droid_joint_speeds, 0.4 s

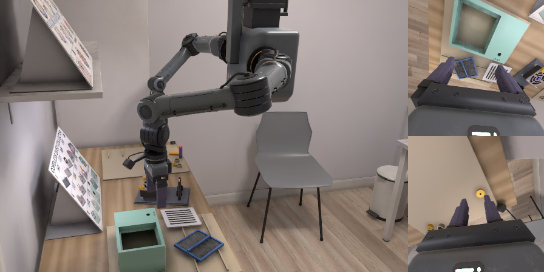R joints 80 78 -121 102 -51 -9 -52, 329 -484 893, -1 0 -100, -29 -96 0, 38. L joints 93 61 -107 103 -76 -2 -39, 455 369 1038, 0 0 -100, 17 -98 0, 94. Torso joints 632. Base. Camera 582 1425 1653, -23 -90 -36, -97 24 2

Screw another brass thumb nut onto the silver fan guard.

[-0.10, -0.05, -0.05, -0.13, 0.16, 0.03, -0.21, 0.60, 0.00, 0.00, 0.00, 0.00, 0.00, 0.00, 0.00, 0.00, 0.001, 0.000, 0.000, 0.000]
